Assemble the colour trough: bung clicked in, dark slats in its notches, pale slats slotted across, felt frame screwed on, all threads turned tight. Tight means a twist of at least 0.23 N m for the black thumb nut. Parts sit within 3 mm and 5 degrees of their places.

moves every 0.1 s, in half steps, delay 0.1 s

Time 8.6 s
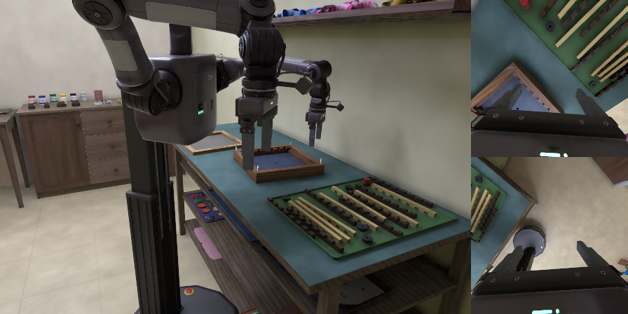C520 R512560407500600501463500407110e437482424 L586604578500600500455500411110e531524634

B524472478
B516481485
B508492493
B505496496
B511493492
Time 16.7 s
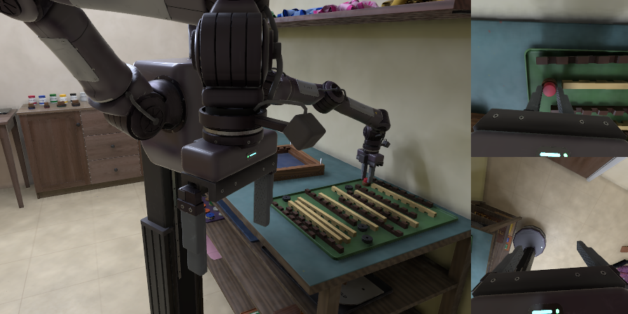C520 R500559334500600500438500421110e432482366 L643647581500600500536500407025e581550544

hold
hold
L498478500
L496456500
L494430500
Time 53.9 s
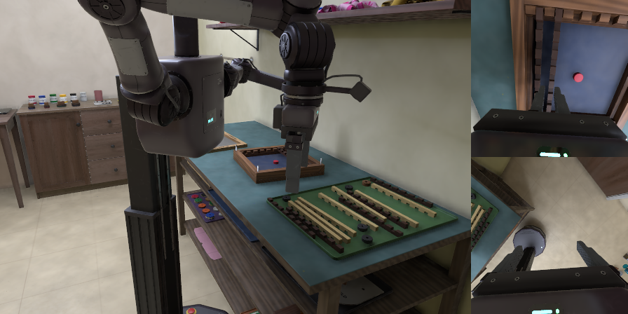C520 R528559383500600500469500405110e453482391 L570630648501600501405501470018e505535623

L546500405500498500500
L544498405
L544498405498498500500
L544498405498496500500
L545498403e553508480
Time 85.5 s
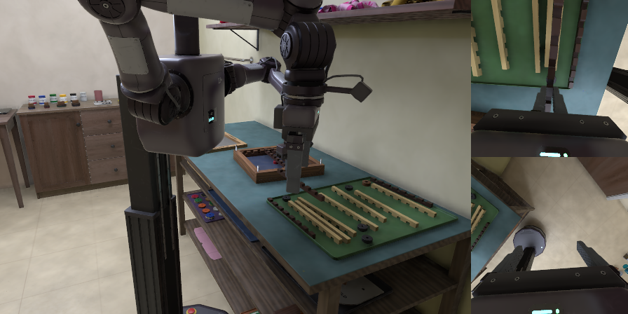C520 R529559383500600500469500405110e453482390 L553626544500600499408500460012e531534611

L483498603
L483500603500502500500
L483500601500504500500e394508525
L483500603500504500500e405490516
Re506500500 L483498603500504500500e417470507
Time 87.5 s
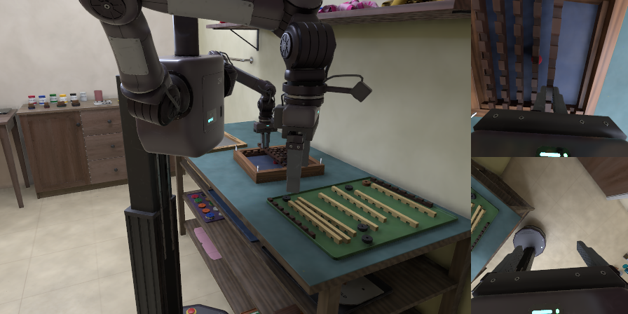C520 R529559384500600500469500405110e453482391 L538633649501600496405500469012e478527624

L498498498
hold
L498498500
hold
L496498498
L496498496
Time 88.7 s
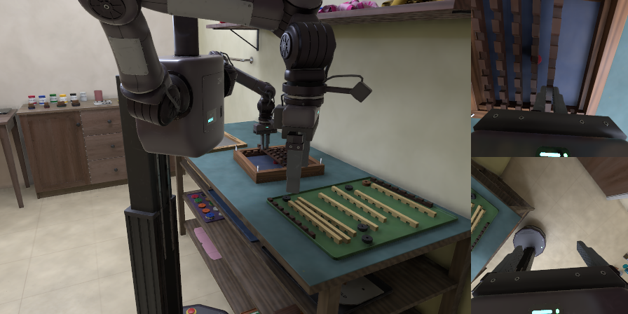C520 R529559383500600500469500405110e453482391 L538634649501600496405500469012e478527624

L500508498
L498508498
L496510498
L498510500
L498508502
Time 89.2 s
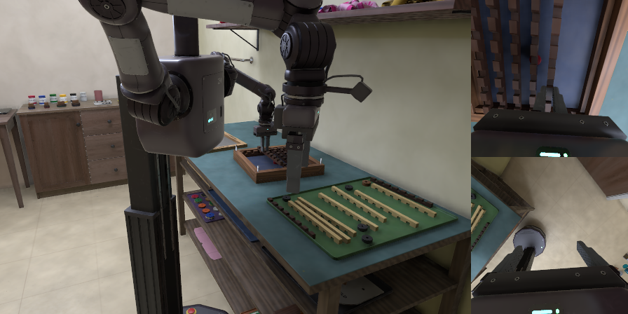C520 R529559383500600500469500405110e453482391 L538637649501600496405500469012e480528624

L496508502
L496508500502500500500
L498508498
L498508498502500500500
L498508498504500500500
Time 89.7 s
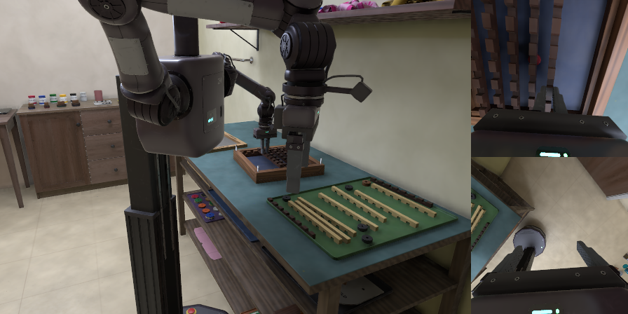C520 R529559383500600500469500405110e453482391 L538640649501600497405500469012e481529624

L498506498506500500500
L498502498
L498500498
hold
hold
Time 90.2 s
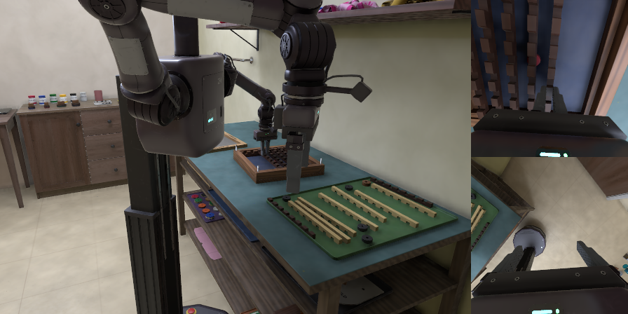C520 R529559383500600500469500405110e453482391 L538642649501600500405501469012e482529625

L498498500500500500511
hold
hold
hold
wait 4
L496478498
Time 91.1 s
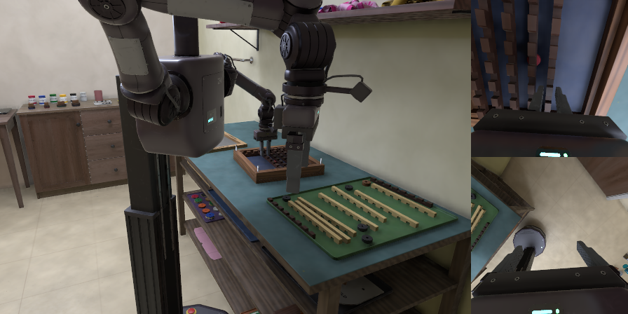C520 R529559383500600500469500405110e453482391 L538642649500600500405500469023e482529625

L497456492500500500495
L498444466e468494496
L500444438
L504464414500498500500
L505488400
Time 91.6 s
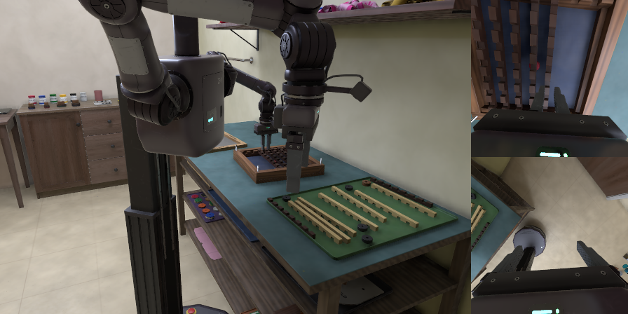C520 R529559383500600500469500405110e453482391 L539631642501600500405501469018e475527624

L507498392500498500500
L505500392500496500500e504510502
L503500392e514514503
L503498392498498500500e522510505
L503498392498496500500e534514506
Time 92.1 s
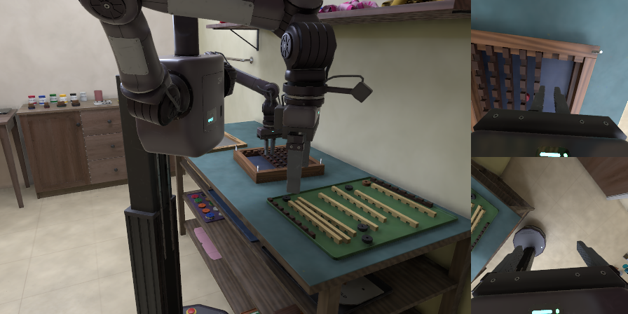C520 R529559383500600500469500405110e453482391 L540630613501600501406501467018e475528624

L505498394e552514505
L505500394500498500500e560518506
L505500392500496500500
L505500392
L505498392498498500500
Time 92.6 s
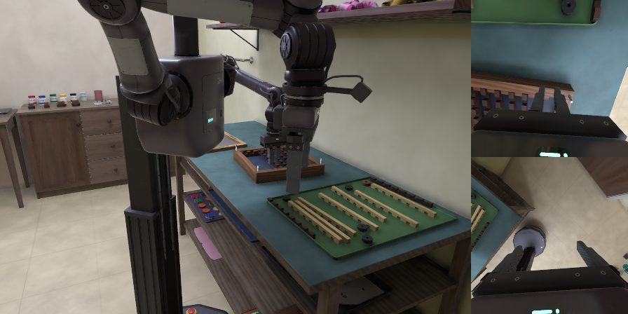C520 R529559383500600500469500405110e453482391 L542630583501600501407501464018e489532625

L505498394498496500500
L503498394
L505498392500496500500
L505500392
L505500394500496500500e619522428
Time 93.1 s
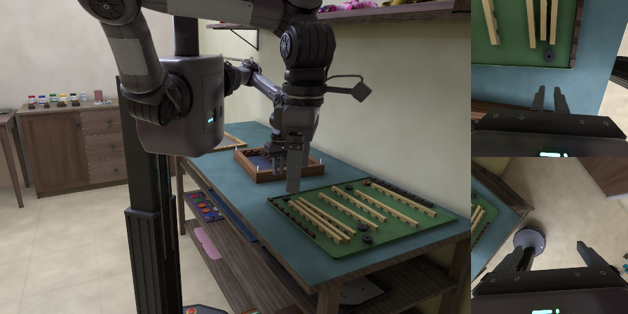C520 R529559383500600500469500405110e453482391 L544630553500600500408501461018e519539618

L505498392e614512415
L503498392500498500500e609496399
L503504394e600474390
L502522408498498500500e575472391
L503540428e552488409
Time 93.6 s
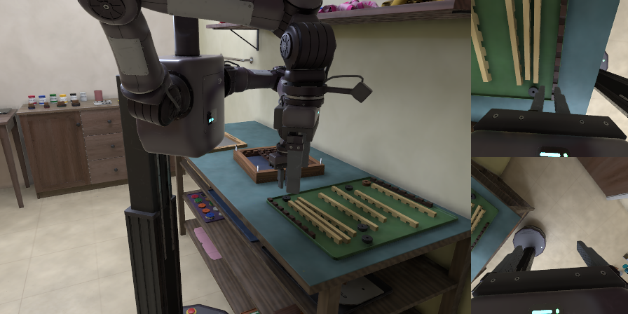C520 R529559383500600500469500405110e453482391 L546630524500600501409500459018e549539593

Re506500500 L501544460e528508442
L499538486
L498522500
L498508504500500500500
hold
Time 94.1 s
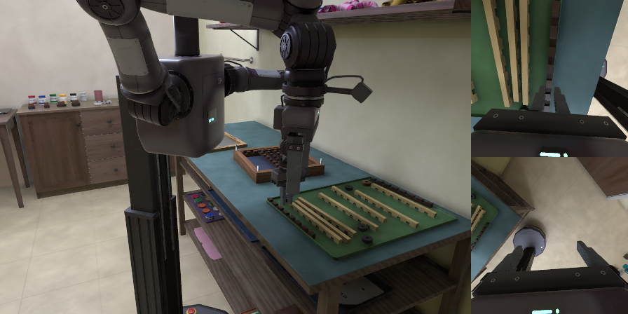C520 R528559383500600500469500405110e453482390 L546640513500600500409500459018e557540579

hold
hold
hold
hold
L500500504
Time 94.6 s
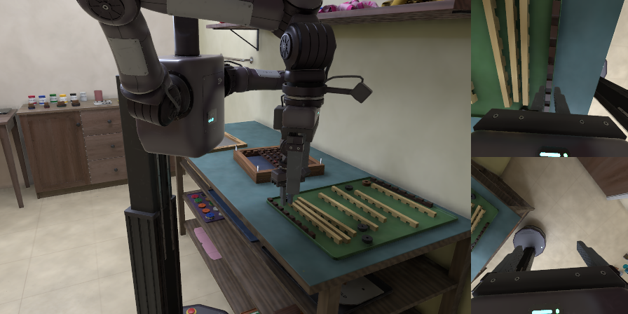C520 R528559383500600500469500405110e453482391 L546640513500600500409500458018e557540579

hold
hold
hold
L498514502
L498530502
L498534502
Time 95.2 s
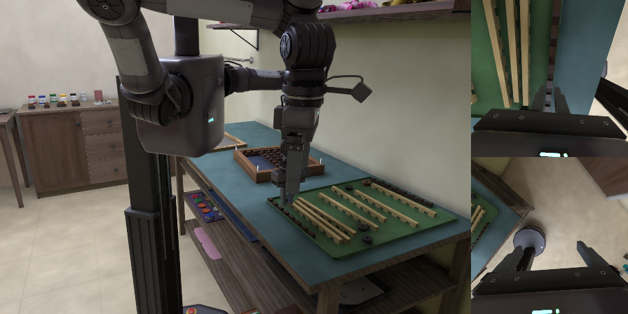C520 R528559383500600500469500405110e453482391 L546642513500600500409500458018e556541579

L498530502
L498522502
L498516502
hold
hold
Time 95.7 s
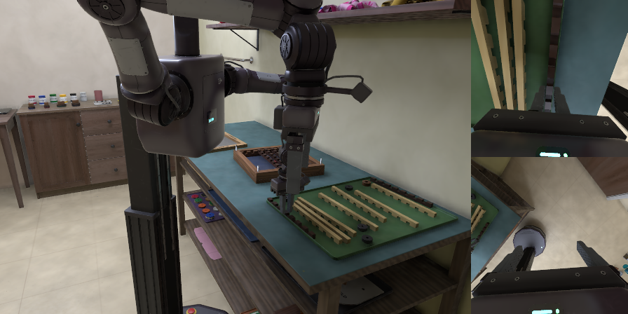C520 R528559383500600500469500405110e453482391 L546649513500600500409500458018e557545578

L498500502500500500482
hold
hold
hold
hold
hold
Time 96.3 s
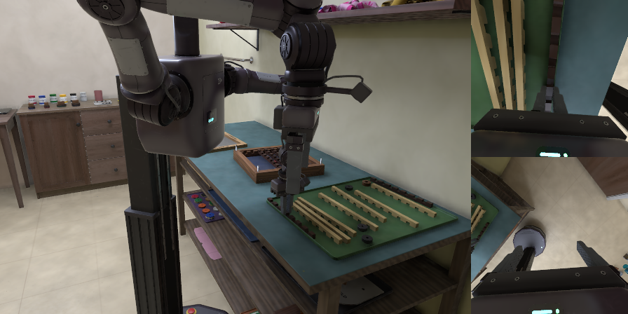C520 R528559383500600500469500405110e453482391 L546650513500600500409500458012e557545578

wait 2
L498478502
L498454502
L498430502e499462512
L497414508e497452520
Re508500501 L494418534e479456547
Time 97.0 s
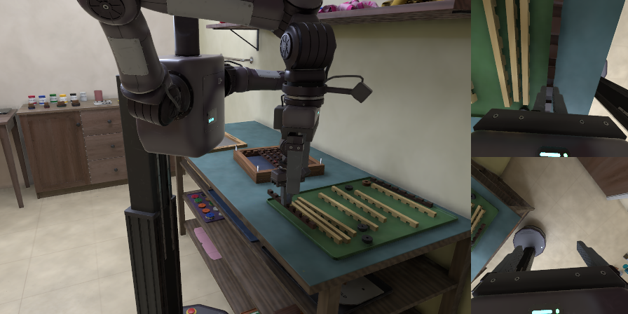C520 R529559383500600500469500405110e453482390 L546638514500600500409500458012e556540580

L490436565500500500500
L488464589498502500500
L487490603
L487500607500502500500
L487500605500504500500
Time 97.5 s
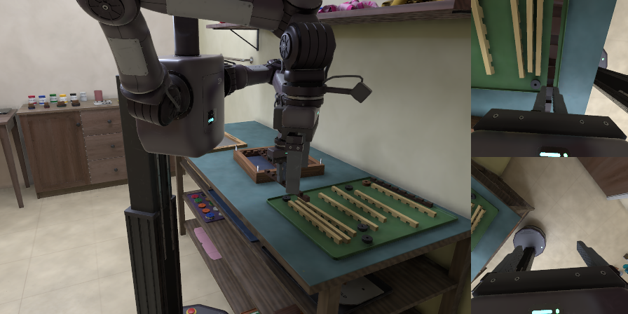C520 R528559383500600500469500405110e453482390 L544626535500600499409500460012e542534602

L485500603500504500500
L485500603500502498500
L485498605500504498500
L485498603500504500500
L485500603500502500500e381492518
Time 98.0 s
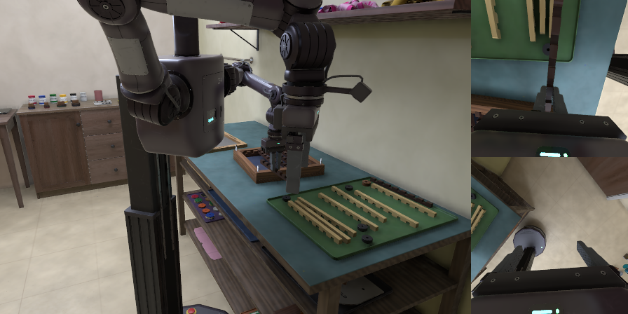C520 R528559383500600500469500405110e453482390 L541626564501600498407500463012e505538623

Re506500500 L487500605500504500500e397470505
L487500605500504500500e416458496
L487498603500504498500e426464491
L487498603500504498500
L487498603
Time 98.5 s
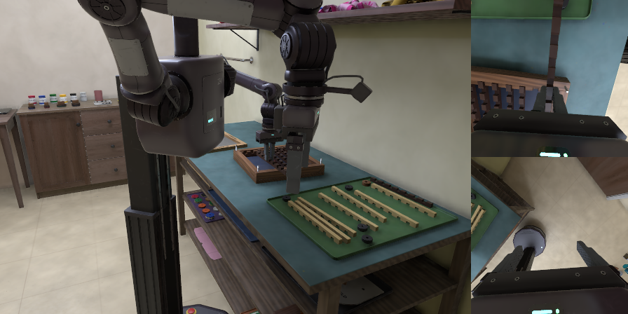C520 R529559383500600500469500405110e453482391 L537627593501600497406500466012e476532624

L485498603500504500500
L485498603e470492492
L485500603500504500500e480496495
L485502601e492494497
L486508595e502496500
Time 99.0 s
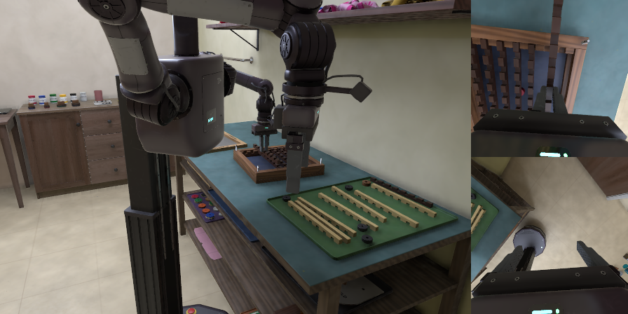C520 R529559383500600500469500405110e453482390 L534627622501600496405500469012e466528622

L488518583500500498500
L492528554
L494530524
L498518504
L498504498
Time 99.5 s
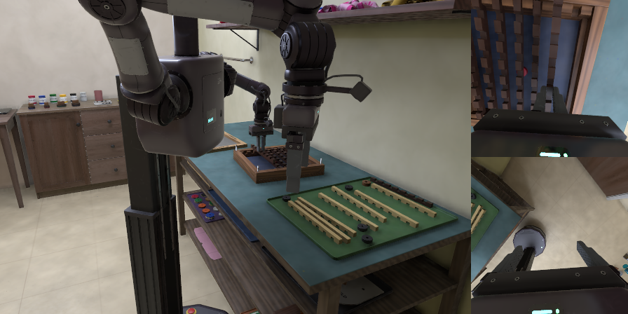C520 R529559383500600500469500405110e453482390 L532633638501600496405500469012e468528622

hold
hold
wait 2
L498498498
hold
hold
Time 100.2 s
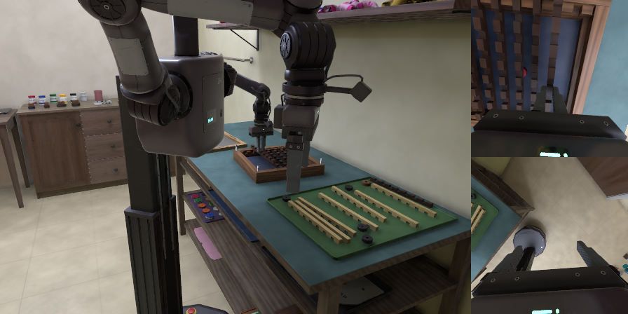C520 R529559383500600500469500405110e453482390 L532634638502600496405500469012e469528622

hold
L496500498
L496504498500502500500
L498508498
L498510498
L498510498
L498508500
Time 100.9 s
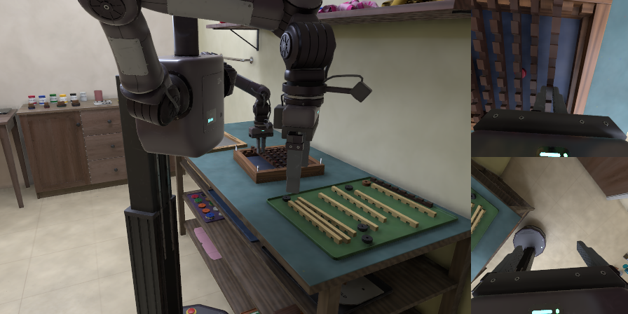C520 R529559383500600500469500405110e453482390 L532635637501600496405500470012e469528623

L498508500
L496510500
L496510500
L498508500
L498508500502500500500
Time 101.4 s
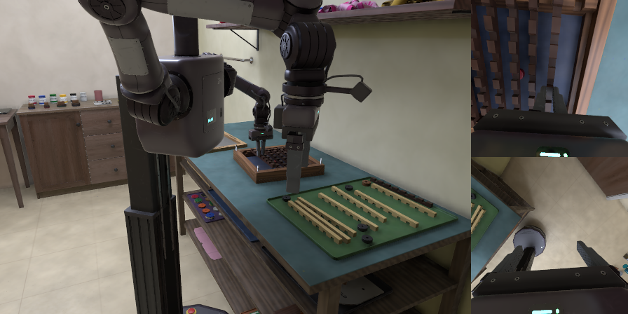C520 R529559383500600500469500405110e453482390 L532639638501600496405500470012e471529623

L498508500
L498508498504500502500
L498506498506500502500
L498504498
L496504498
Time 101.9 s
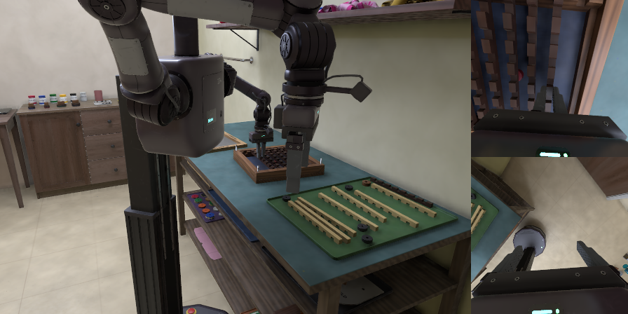C520 R529559383500600500469500405110e453482390 L532641638500600499405500470012e473529623

hold
hold
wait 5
L496500498500500500511
hold
hold
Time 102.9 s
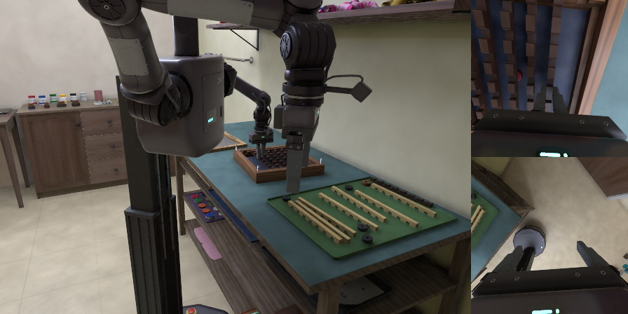C520 R529559383500600500469500405110e453482390 L532642637500600500405500470012e473530623

hold
hold
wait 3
L498496500
hold
L498498500
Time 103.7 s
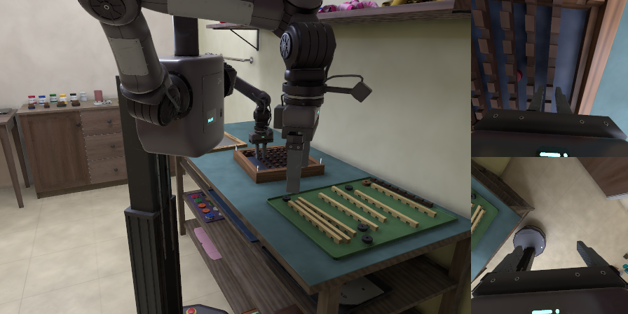C520 R529559383500600500469500405110e453482390 L532642637500600500405500470023e473530623

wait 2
L498484498e492502499
L498470498e484500497
L496458500
L496450500
L498456498
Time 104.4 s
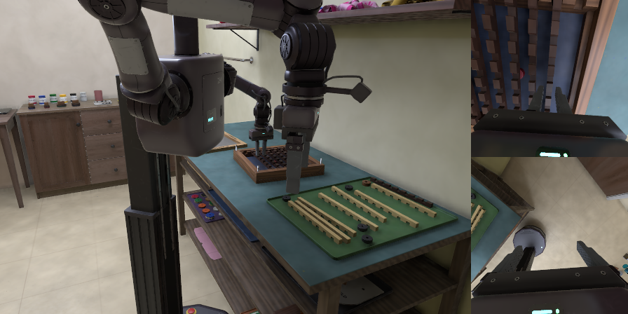C520 R528559383500600500469500405110e453482390 L532637637500600500405500470023e470529623

L498470498
L498484500
hold
hold
B500500499
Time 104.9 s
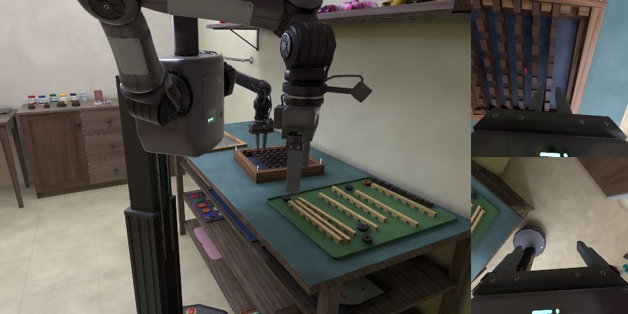C520 R529559383500600500469500405110e454482390 L532630637500600500405500470023e468527622

B504498489
B511493472
B517488456
B520486449
B519487452
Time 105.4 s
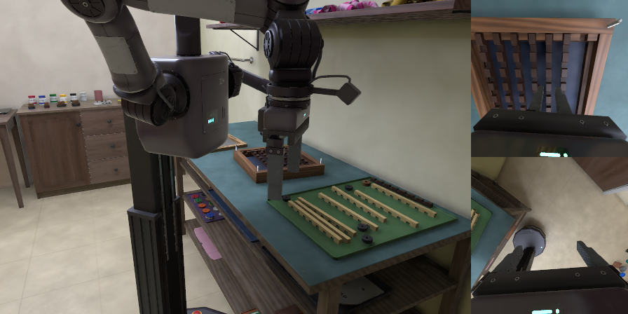C520 R522559375500600500462500408110e448482387 L544630628500600500403500477023e480527617

B514490465
B506495483
B504498488
B510496475
B518492458
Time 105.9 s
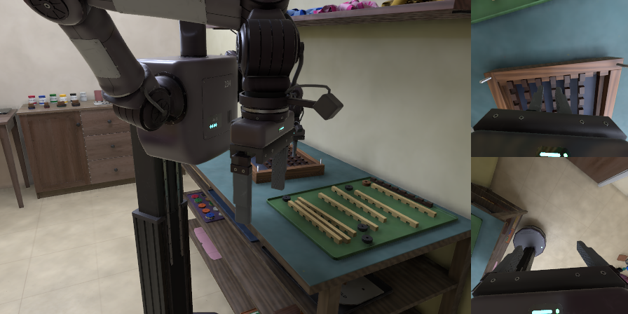C520 R511559360500600500451500413110e438482382 L563629608500600501401500489023e497527606

B523489449
B522490452
B517492464
B508496484
hold
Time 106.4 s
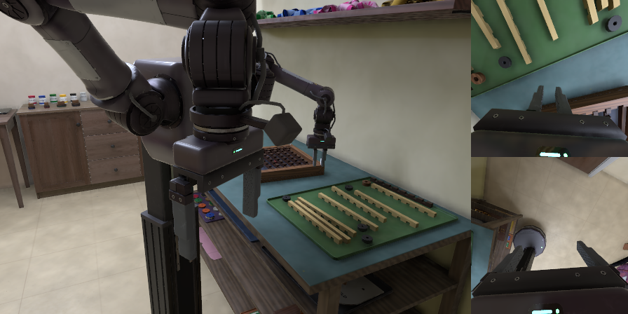C520 R497561342499600501437501422110e428482377 L589629579500600501400499506023e523527589

hold
hold
hold
hold
hold
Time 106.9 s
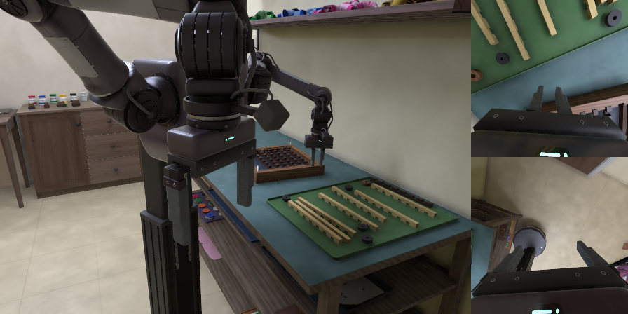C520 R495559345500600500437500422110e428482377 L588630581500600500400500506023e523527589

hold
hold
hold
L498480502
L500456498
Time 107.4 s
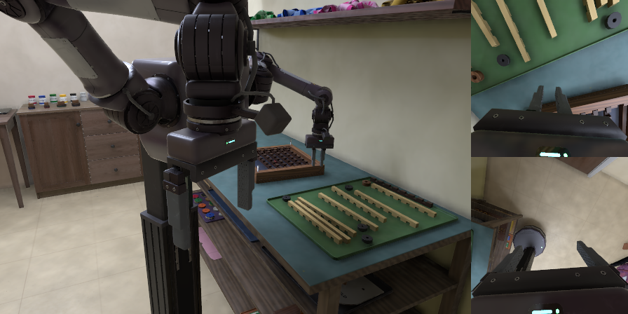C520 R495559344500600500437500422110e427482377 L588630580500600500400500506023e523527588

L498430496e492460493
L500412498500500500511e493434487
L514408495500498500500e509430483
L537418492500496500500e531442480
L569448487500490500500e566458476
